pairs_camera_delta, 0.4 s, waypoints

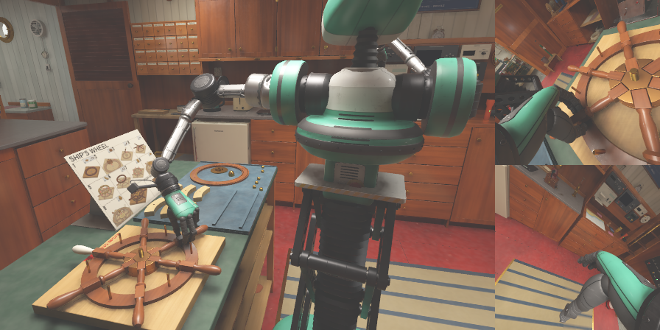R 551 -388 1314, 2 94 33, 43 -31 85, 96, tips 15 -12 123, 21 106 124, 4 106 125, -13 107 122, -28 104 102. L -196 218 888, 4 94 33, -73 -20 66, 25, tips 15 -27 124, 24 -67 125, 6 -67 125, -10 -39 64, -22 -39 58. Base. Camera 558, -2 -94 -34

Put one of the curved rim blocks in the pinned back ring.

R: position x=+0 y=+0 z=+0 rotation rx=+0.1 ry=+0.1 rz=+0.0 | L: position x=-4 y=-38 z=-6 rotation rx=+0.0 ry=-0.5 rz=-0.2 grip=+17 thumb thumb_x=+0 thumb_y=+9 thumb_z=+0 index index_x=+0 index_y=-9 index_z=+0 middle middle_x=+0 middle_y=-8 middle_z=+0 ring ring_x=+0 ring_y=+0 ring_z=+1 little little_x=+1 little_y=+0 little_z=+1 | base forward=+0 left=+0 turn_left=+0.0
